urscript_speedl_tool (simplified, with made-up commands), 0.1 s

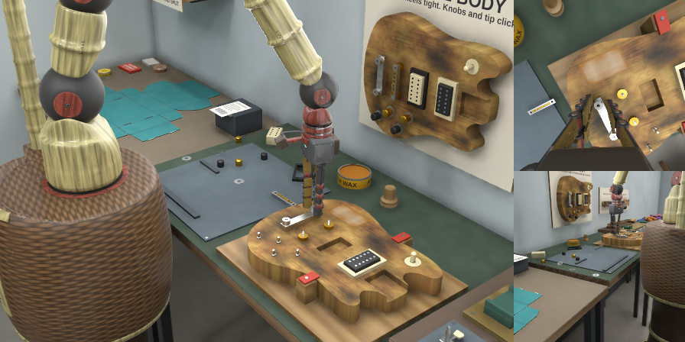R 118 778 1280, 0 100 0, 22 0 -98, 27. Base. Camera 1695, -1 47 88, 100 2 0

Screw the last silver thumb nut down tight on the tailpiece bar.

speedl(in_tool([-0.001, -0.004, -0.001, -0.01, -0.01, -2.06]), a=5)
rq_move(202)
set_base([0.000, 0.000, 0.00])
